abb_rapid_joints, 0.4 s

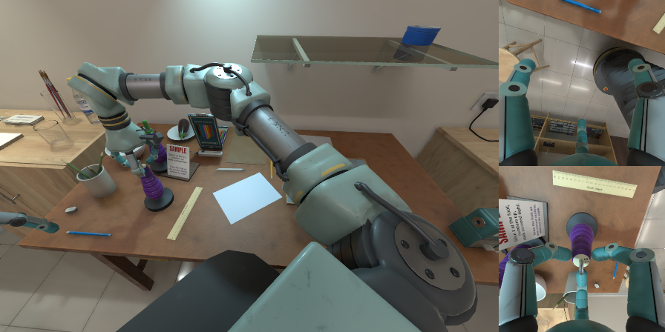R joints 101 14 -98 66 -113 109 93, 599 -77 162, 0 0 -100, -24 97 0, 34, tips 0 -25 133, 21 12 133, -22 13 132. L joints 108 41 -94 104 -114 116 -66, 480 201 210, 0 0 -100, 0 -100 0, 142, tips 0 82 147, 71 -41 147, -71 -41 147. Torso joints 256. Base. Head -41 43. Camera 89 -54 547, 55 -48 -69, -66 -75 0
T_ROB_R: MoveAbsJ [101.2,13.9,-98.2,66.1,-113.2,108.6,92.9], vmax, fine, tool0;
T_ROB_R: g_MoveTo 33.7;
T_ROB_R: Set_thumb [0.0,-25.0,132.6];
T_ROB_R: Set_index [21.3,12.2,132.6];
T_ROB_R: Set_middle [-21.6,12.5,132.4];
T_ROB_L: MoveAbsJ [108.0,40.9,-94.1,103.7,-113.5,115.6,-65.6], vmax, fine, tool0;
T_ROB_L: g_MoveTo 142.1;
T_ROB_L: Set_thumb [0.0,82.0,146.6];
T_ROB_L: Set_index [71.1,-41.0,146.5];
T_ROB_L: Set_middle [-71.1,-41.0,146.5];
Set_torso [256.1];
Set_base [0.0,0.0,0.0];
Set_head [-41.2,43.0];

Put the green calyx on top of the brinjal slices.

T_ROB_R: MoveAbsJ [106.9,22.5,-98.2,75.5,-111.9,112.6,93.7], vmax, fine, tool0;
T_ROB_R: g_MoveTo 36.8;
T_ROB_R: Set_thumb [0.0,-26.1,132.6];
T_ROB_R: Set_index [22.9,12.7,133.1];
T_ROB_R: Set_middle [-21.8,12.8,132.5];
T_ROB_L: MoveAbsJ [108.1,40.8,-94.1,103.6,-113.5,115.6,-65.6], vmax, fine, tool0;
Set_base [0.1,0.1,0.0];
